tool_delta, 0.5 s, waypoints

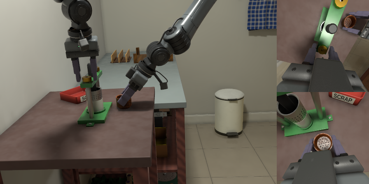R -79 348 1013, -64 76 5, 7 0 100, 54. L -179 225 895, -2 98 17, 100 0 7, 41. Base. Camera 1231, -2 31 95, 100 7 0

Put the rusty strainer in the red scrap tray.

R505500494500500500495 L501500493500500499512 B500500500
